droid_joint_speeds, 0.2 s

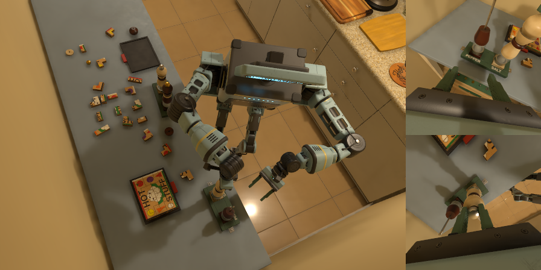R joints 144 23 -109 76 -64 89 135, 573 -146 225, 1 -1 -100, -100 -7 -1, 25. L joints 113 38 -91 112 -123 46 41, 567 32 130, 53 -55 -64, -71 -70 0, 68. Torso joints 413. Base. Camera 994 -328 1514, -44 6 -90, -8 99 10

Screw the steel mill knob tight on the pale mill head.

[0.11, -0.03, -0.20, 0.02, 0.16, -0.12, 1.98, 0.89, 0.00, 0.00, 0.00, 0.00, 0.00, 0.00, 0.00, 0.38, 0.000, 0.000, 0.000, 0.00]
